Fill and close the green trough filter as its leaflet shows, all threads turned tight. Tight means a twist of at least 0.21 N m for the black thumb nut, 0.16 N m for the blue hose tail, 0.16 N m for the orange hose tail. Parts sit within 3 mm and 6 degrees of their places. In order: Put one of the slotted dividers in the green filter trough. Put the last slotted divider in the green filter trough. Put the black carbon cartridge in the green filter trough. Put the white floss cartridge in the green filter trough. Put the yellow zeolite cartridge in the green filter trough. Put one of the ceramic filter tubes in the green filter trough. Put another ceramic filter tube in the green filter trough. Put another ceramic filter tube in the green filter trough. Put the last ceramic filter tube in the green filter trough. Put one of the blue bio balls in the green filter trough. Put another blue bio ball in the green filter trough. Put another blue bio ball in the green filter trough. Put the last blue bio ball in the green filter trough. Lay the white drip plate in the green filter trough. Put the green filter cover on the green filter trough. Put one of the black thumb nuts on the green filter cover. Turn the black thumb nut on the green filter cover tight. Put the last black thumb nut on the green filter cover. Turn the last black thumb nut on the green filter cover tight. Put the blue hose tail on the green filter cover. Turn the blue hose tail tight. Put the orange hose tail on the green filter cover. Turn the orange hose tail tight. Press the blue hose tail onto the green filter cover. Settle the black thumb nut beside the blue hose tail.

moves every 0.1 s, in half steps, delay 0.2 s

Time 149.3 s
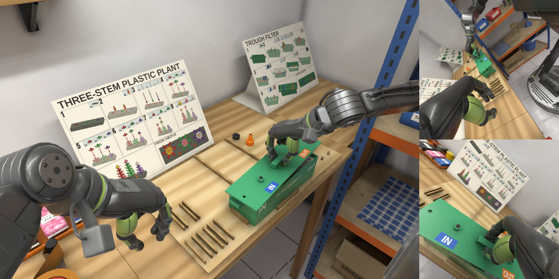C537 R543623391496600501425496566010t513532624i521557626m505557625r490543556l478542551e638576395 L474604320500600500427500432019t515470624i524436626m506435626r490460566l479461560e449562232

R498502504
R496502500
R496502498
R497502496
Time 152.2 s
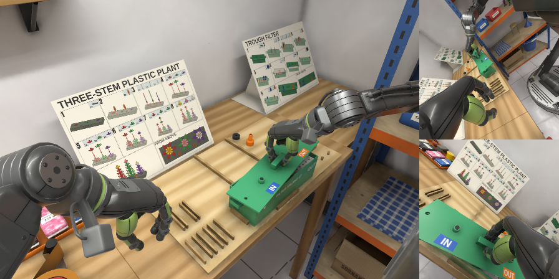C537 R543623390496600501425496566010t513532624i521556626m505557625r490543556l478542551e638577396 L474604320500600500427500432019t515470624i524436626m506435626r490460566l479461560e449562232

R502502505
R499502506
R498502504
R497502501
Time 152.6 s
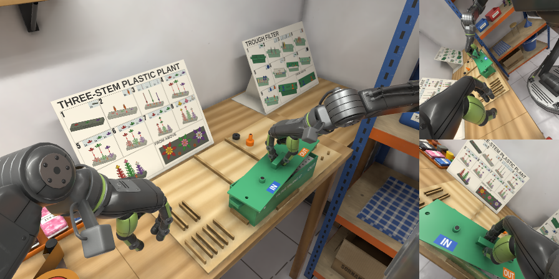C537 R543623391496600501425496566010t513532624i521556626m505557625r490543556l478542551e639576395 L474604320500600500427500432019t515470624i524436626m506435626r490460566l479461560e449562232

R496502498
R496502495
R497502494t505531487i499483493
R499502490
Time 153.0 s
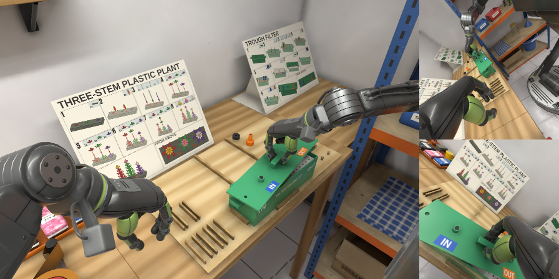C537 R542623392496600501425496566010t512532624i521556626m505557625r490543556l478542551e638577396 L474604320500600500427500432019t515470624i524436626m506435626r490460566l479461560e449562232

R503502490
R505502491i497486495
R508502493
R509502496
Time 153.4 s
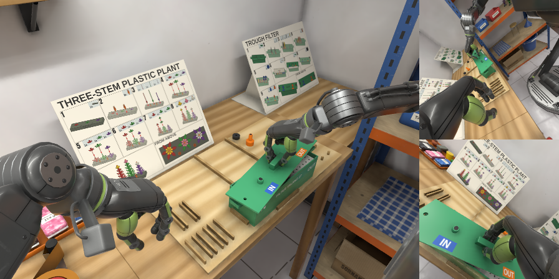C537 R542623391496600502425496566010t514532625i525556626m505557625r490543556l478542551e637577396 L474604320500600500427500432019t515470624i524436626m506435626r490460566l479461560e449562232

R510502499
R508502502
R503502504
R498502504
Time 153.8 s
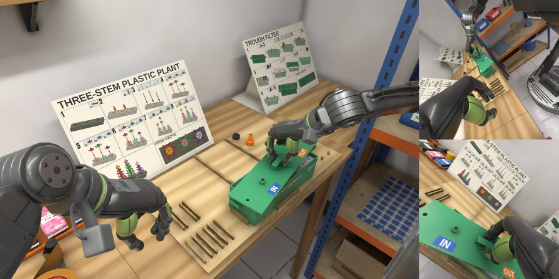C537 R543623390496600502425496566010t514532624i525556626m506558625r490543556l478542551e638577395 L474604320500600500427500432019t515470624i524436626m506435626r490460566l479461560e449562232

R498504504t505531487i496486494
R499506502
R500510500
hold
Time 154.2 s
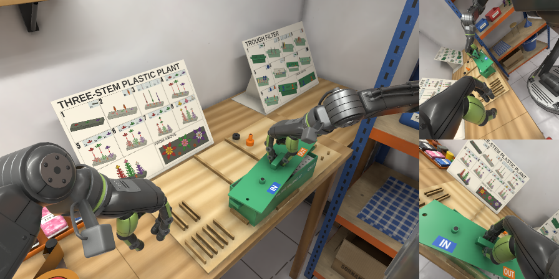C537 R543623391496600501425496566010t514532625i525556626m506558625r490543556l478542551e638577396 L474604320500600500427500432019t515470624i524436626m506435626r490460566l479461560e449562232

R503512499
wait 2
R499506497
R498502495t506532487i497485494
R499502493
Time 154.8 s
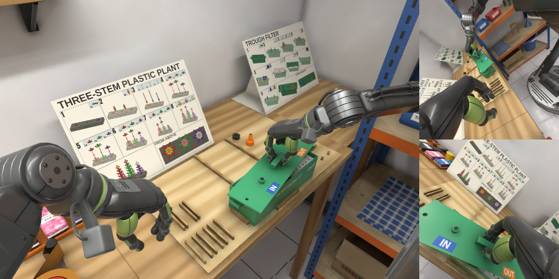C537 R542623391495600502425495566010t514532624i524556626m506558625r490543556l478542551e638577396 L474604320500600500427500432019t515470624i524436626m506435626r490460566l479461560e449562232

R504502493
R507502495t506532486i495487494
R509502496
R509502500
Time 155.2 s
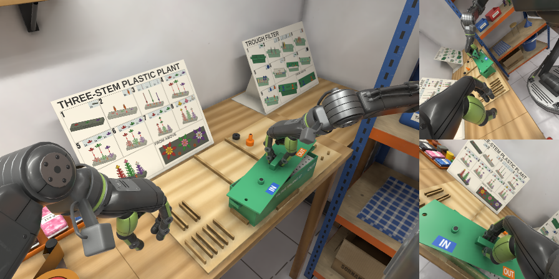C537 R542623390496600501425496566010t514532625i526556626m506558625r490543556l478542551e637577396 L474604321500600500427500432019t515470624i524436626m506435626r490460566l479461560e449562232

R507502504i496484494
R505500507
R503500506
R499502506i497483493
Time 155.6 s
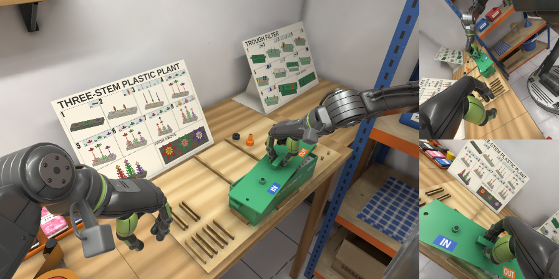C537 R543623390496600501425496566010t514532624i524557626m506558625r490543556l478542551e639577395 L474604320500600500427500432019t515470624i524436626m506435626r490460566l479461560e449562232

R497502505
R495502502
R494502499
R493502496
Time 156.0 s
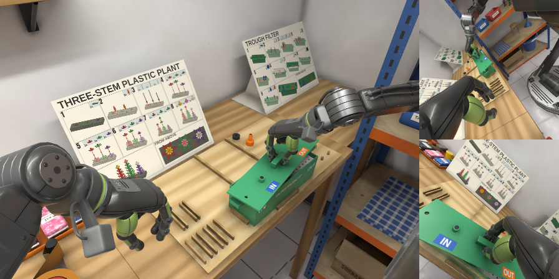C537 R543623392496600501425496566010t514532624i524557626m505558625r490543556l478542551e638577395 L474604320500600500427500432019t515470624i524436626m506435626r490460566l479461560e449562232

R495502493e491500504
R499502490e494496503
R501502489
R506502489
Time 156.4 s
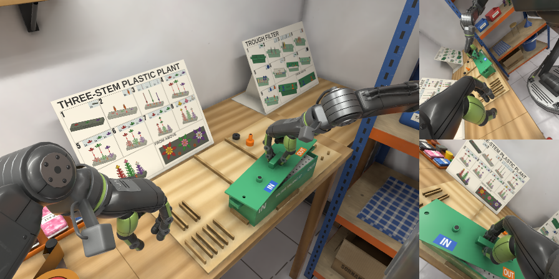C537 R542623392496600501425496566010t514532624i524557626m505558625r490543556l478542551e637577396 L474604320500600500427500432019t515470624i524436626m506435626r490460566l479461560e449562232

R507502490
R510502494
R511502497
R511502501
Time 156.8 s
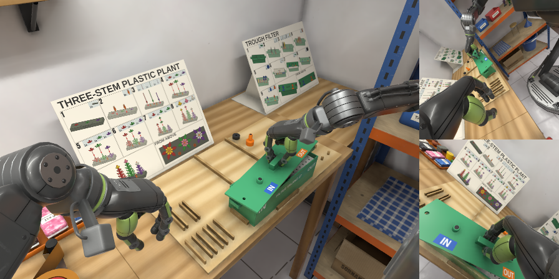C537 R542623390496600501425496566010t514532624i524557626m505558625r490543556l478542551e637576396 L474604320500600500427500432019t515470624i524436626m506435626r490460566l479461560e449562232

R509502505
R505502507
R501502507
R498502504
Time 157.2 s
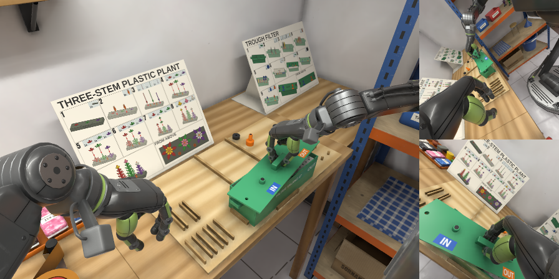C537 R544623390496600501425496566010t515532624i524557626m505558625r490543556l478542551e639576395 L474604320500600500427500432019t515470624i524436626m506435626r490460566l479461560e449562232

R495502497
R496504495t507531487
R497506496
R499508497
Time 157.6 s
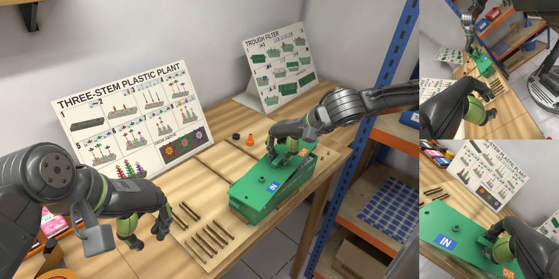C537 R543623391496600501425496566010t514532624i524557626m505558625r490543556l478542551e638576396 L474604320500600500427500432019t515470624i524436626m506435626r490460566l479461560e449562232

R501510498
hold
hold
R502516496
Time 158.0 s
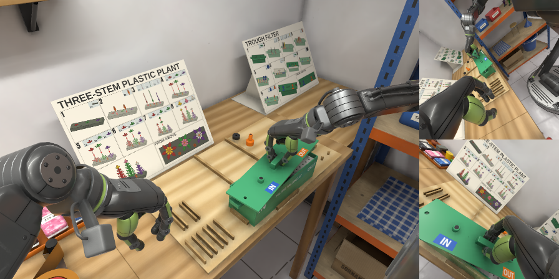C537 R543623391496600502425496566010t515532624i524556626m505558625r490543556l478542551e638576396 L474604320500600500427500432019t515470624i524436626m506435626r490460566l479461560e449562232

R504522497
R506526501500500500500t504531486i496482492m500486493
R508528502
R508528502499500497500
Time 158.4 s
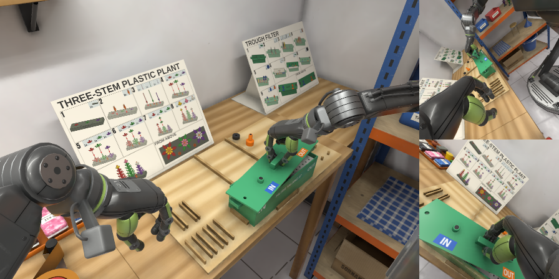C537 R543623391495600502425495566010t515532624i524556626m506558625r490543556l478542551e638576396 L474604320500600500427500432019t515470624i524436626m506435626r490460566l479461560e449562232

hold
hold
R506532501496510491500
R507538504494520486500
R508542507493520483500
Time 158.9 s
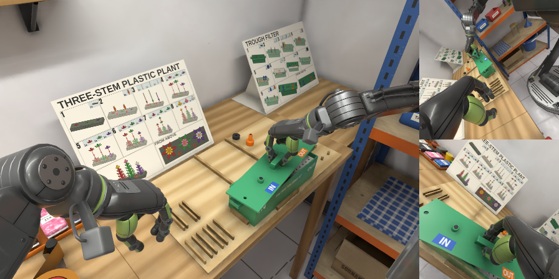C537 R543624391494600503425494566010t516532624i526556626m507557625r490543556l478542551e639576395 L474604320500600501427501432019t515470624i524436626m506435626r490460566l479461560e449562232

R511548506492516485500
R512554507495512488500
R513560505
hold
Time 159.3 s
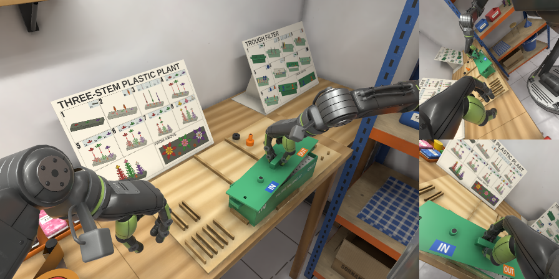C537 R542624392501600500433501574010t513531624i526554625m507557625r490543556l478542551e633578397 L474604319500600501427501432019t515470624i524436626m506435626r490460566l479461560e449562232

R500502509498500499500
hold
hold
R503502495502500501500
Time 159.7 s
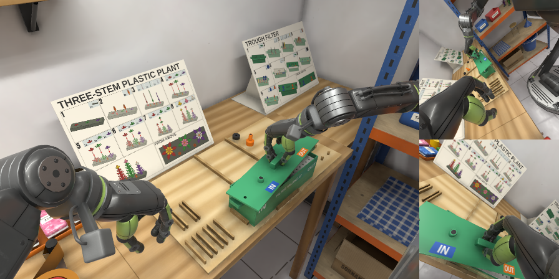C537 R542624392502600499434502575010t513531624i526554625m507557625r490543556l478542551e632578398 L474604319500600501427501432019t515470624i524436626m506435626r490460566l479461560e449562232

hold
Rt505530488i495487494m498488494
R502502496500496500500t505527491i495488495m498489495
R504502497500490500500t505524493i496489496m498490496
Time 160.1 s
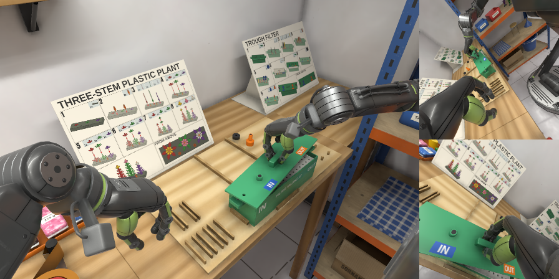C537 R542624393501600500435501576010t513531624i526554625m507557625r490543556l478542551e632578398 L474604320500600500427500432019t515470624i524436626m506435626r490460566l479461560e449562232

R504502497500484500500t505522493i497490496m499491496
R504502497500480500500t504520494m500492496
R504502497500482500500t503519494i497490496
R505502496499486502500t502518495m500493497
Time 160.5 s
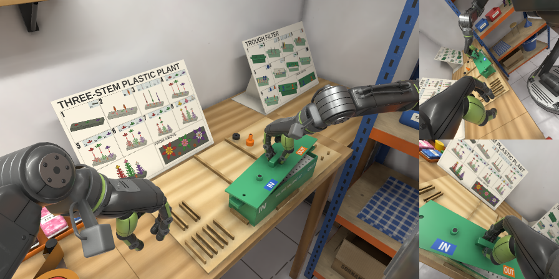C537 R542624393501600500430500571010t513531624i525555626m506558625r490543556l478542551e634578397 L474604320500600500427500432019t515470624i524436626m506435626r490460566l479461560e449562232

R503500495t501517494i497490496
R502496496498496499500t500517495
R502492496m499494498
R501490498
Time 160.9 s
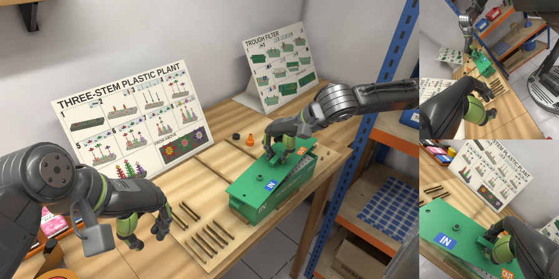C537 R542623393500600500423500564011t515531625i525556626m507557625r490543556l478542551e637576396 L474604320500600500427500432019t515470624i524436626m506435626r490460566l479461560e449562232

R501490498m499494497
R501492498502502501500t502517495
R502494496502504501500
R500496496500504500500
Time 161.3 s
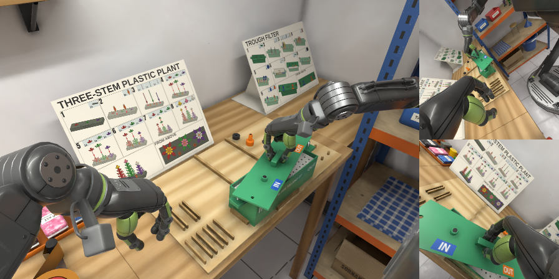C537 R542623393501600499423501563011t513531624i525555626m506558626r490543556l478542551e636576396 L474604320500600500427500432019t515470624i524436626m506435626r490460566l479461560e449562232

R503498495500506500500
R503498495500508500500
R503496495500506500500
R503496495500506500500
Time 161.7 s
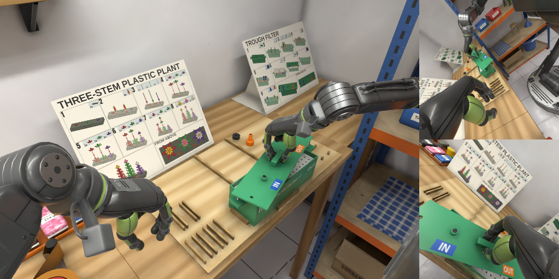C537 R542622392501600500425501566011t512531624i525555626m506558625r490543556l478542551e636576397 L474604320500600500427500432019t515470624i524436626m506435626r490460566l479461560e449562232

R503496495500508500500t501516495i498491497
R503498495500508500500
R503498495500506500500
R503498495500504500500
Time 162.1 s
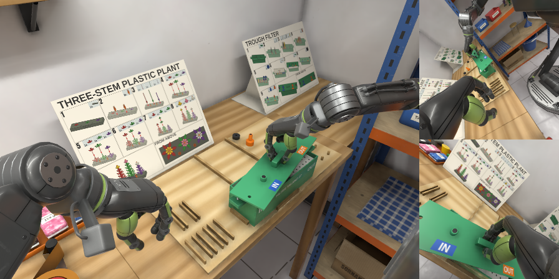C537 R543622391501600499428501570011t512531624i525555626m506558625r490543556l478542551e635577397 L474604320500600500427500432019t515470624i524436626m506435626r490460566l479461560e449562232

R503498495500504500500
hold
hold
hold
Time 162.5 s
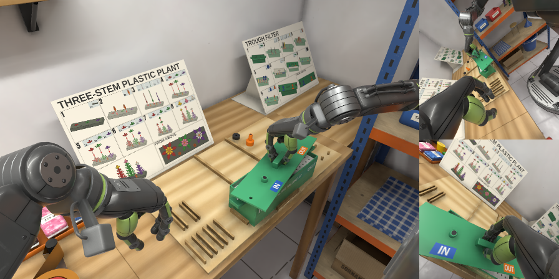C537 R543622391501600499431501573011t511531624i525554626m506558625r490543556l478542551e634578397 L474604320500600500427500432019t515470624i524436626m506435626r490460566l479461560e449562232

R502496501
Rt502515496i497493497
R502494501t502514496
R500494500
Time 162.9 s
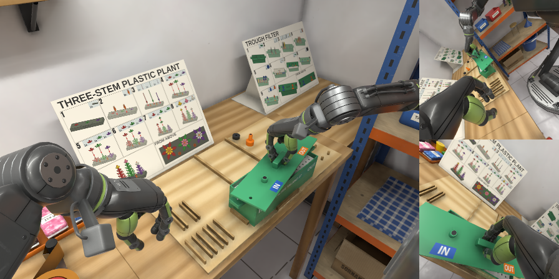C537 R543622391501600499431501573011t511531624i525554626m506558625r490543556l478542551e634578397 L474604320500600500427500432019t515470624i524436626m506435626r490460566l479461560e449562232

R500496500
hold
hold
hold
R503496499500502500500
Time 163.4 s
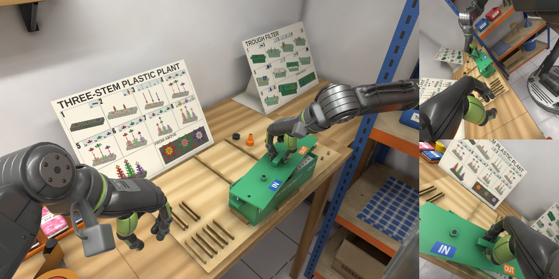C537 R543622391501600499431501573011t511531624i524555626m506558625r490543556l478542551e634578397 L474604320500600500427500432019t515470624i524436626m506435626r490460566l479461560e449562232

R503496499500504500500
hold
R501498498502504501500
R501498498502506501500
R501498498500506500500
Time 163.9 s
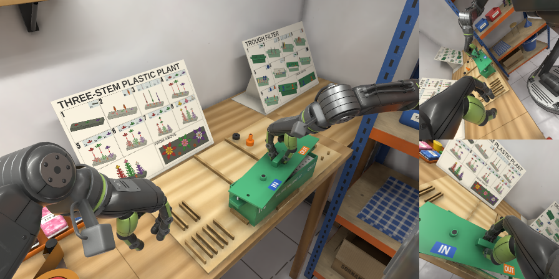C537 R543622391500600499433501574011t511531624i524555626m506558625r490543556l478542551e633578397 L474604320500600500427500432019t515470624i524436626m506435626r490460566l479461560e449562232

R501498498500506500500
R500496500501506498500
R501496498501506498500
R501498498500506500500
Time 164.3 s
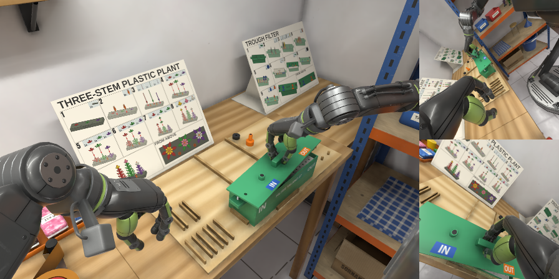C537 R543622391500600500437500577011t511531624i524555626m506558625r490543556l478542551e632578397 L474604320500600500427500432019t515470624i524436626m506435626r490460566l479461560e449562232

R501498498500508500500
R501498498500508500500
R502496501500506500500
R503498499500506500500
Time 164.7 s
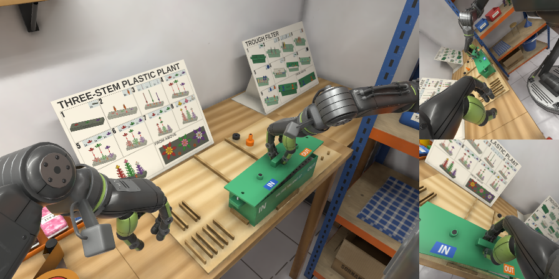C537 R543622391501600500441501581011t511531624i524555626m506558625r490543556l478542551e630579398 L474604320500600500427500432019t515470624i524436626m506435626r490460566l479461560e449562232

R501498498
R501498498500504500500
R501496498500504500500
R501496498
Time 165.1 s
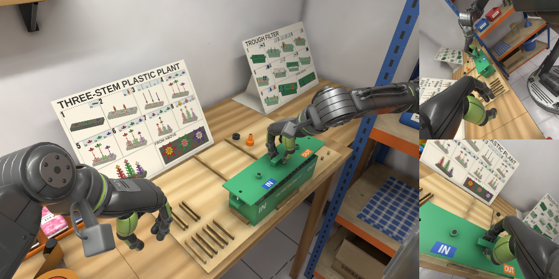C537 R543622392501600500444501583011t511531624i524555626m506558625r490543556l478542551e629580398 L474604320500600500427500432019t515470624i524436626m506435626r490460566l479461560e449562232

R501496498500502500500
hold
hold
R501500498t502515496i499493498
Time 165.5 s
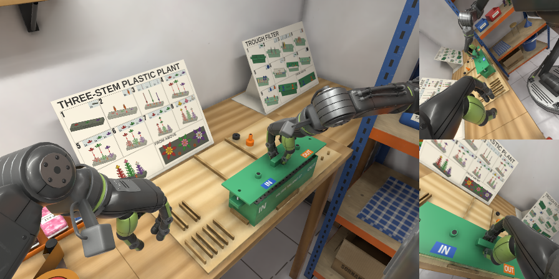C537 R543622392501600500446501584011t511531624i524555626m506558625r490543556l478542551e628580398 L474604320500600500427500432019t515470624i524436626m506435626r490460566l479461560e449562232

R501502498503500499500
R501504498
R501504498
R503502499
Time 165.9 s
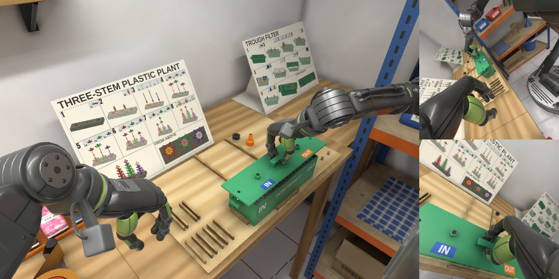C537 R543623392501600501446500584011t511531624i524555626m506558625r490543556l478542551e628580398 L474604320500600500427500432019t515470624i524436626m506435626r490460566l479461560e449562232

R503502499t502513497i499495498
R503502499
R501502498t501512497
Rm500494498
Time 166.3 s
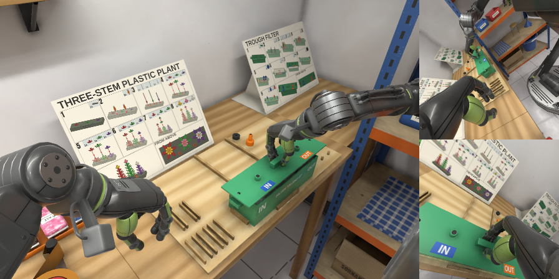C537 R543624392501600501446500584011t512530625i524555626m506558625r490543556l478542551e628581398 L474604320500600500427500432019t515470624i524436626m506435626r490460566l479461560e449562232

hold
hold
R503498499t501511497
hold
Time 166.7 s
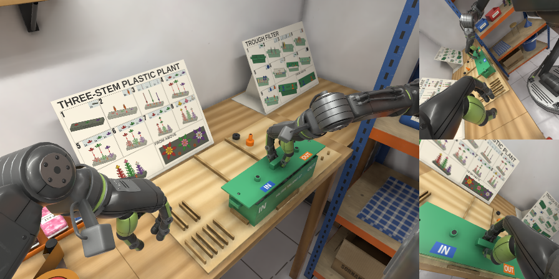C537 R543624392501600501446500584011t512530625i525555626m507558626r490543556l478542551e628581398 L474604320500600500427500432019t515470624i524436626m506435626r490460566l479461560e449562232

Rt501510497m499495497
R500498500500498500500i499496498
hold
Rt501513497i499495499m499494498
Rt502517495i498492498m499492497
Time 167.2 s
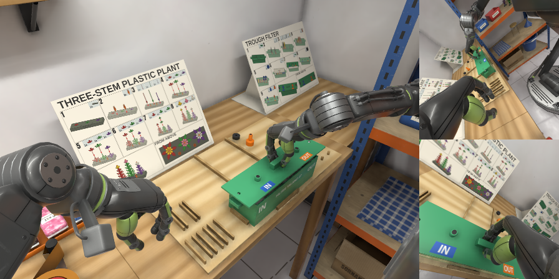C537 R543625392501600501445500584012t512530625i524555626m506558625r490543556l478542551e628581398 L474604320500600500427500432019t515470624i524436626m506435626r490460566l479461560e449562232

Rt502519494i498491497m499491496
Rt502517495
Rt502515495i498493497m500492496
Rt502514496i498494498m500493497
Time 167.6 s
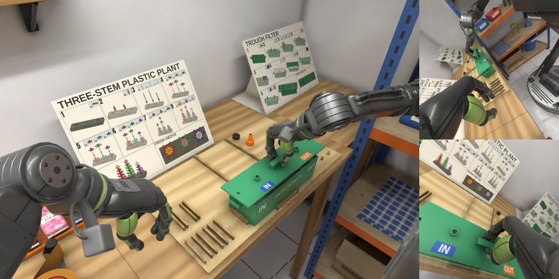C537 R543625392501600501445500583011t512531624i525555626m506558625r490543556l478542551e628581398 L474604320500600500427500432019t515470624i524436626m506435626r490460566l479461560e449562232

hold
hold
R501500498
R503504499e502496501
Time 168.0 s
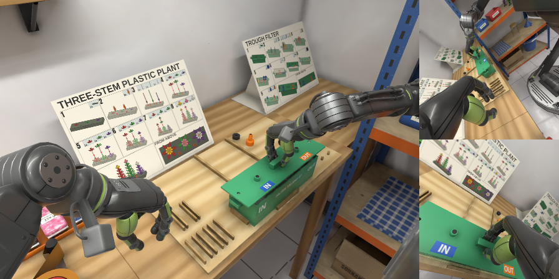C537 R543625392501600501445500583011t512530624i524555626m506558625r490543556l478542551e628581398 L474604320500600500427500432019t515470624i524436626m506435626r490460566l479461560e449562232

R504508497e502496501
R503506499t501513497
R501506498
R501506498m500494497
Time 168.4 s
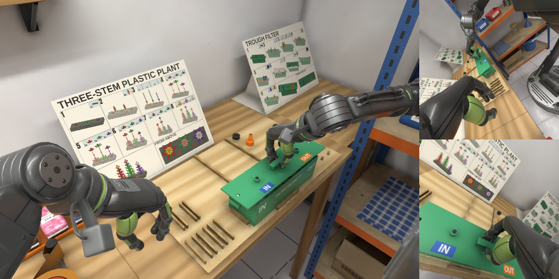C537 R543626392501600501445500583011t512530624i524555626m506558625r490543556l478542551e629581398 L474604320500600500427500432019t515470624i524436626m506435626r490460566l479461560e449562232

R501504498i499494498
R503502499t501512497i499495498
Rt501511497m499495498
Ri498496498
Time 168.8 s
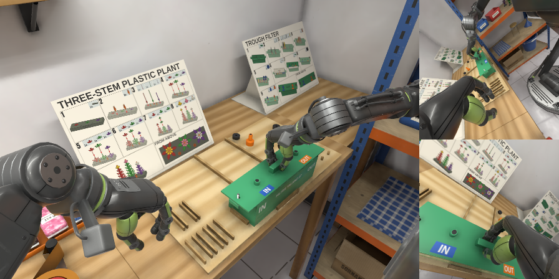C537 R543628392501600501445500583011t511530625i525555626m506558625r490543556l478542551e629581398 L474604320500600500427500432019t515470624i524436626m506435626r490460566l479461560e449562232

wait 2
Rt501506499i500497499m500497499
Rt501500500i501500500m501500500
Rt500498500i500502500m500502500
Rt500496500i500504500m500504500
R501496498t501492499i501509499m499509499r500499502l500499501
Rt502495500i500511500m500508500r500500504l501498505
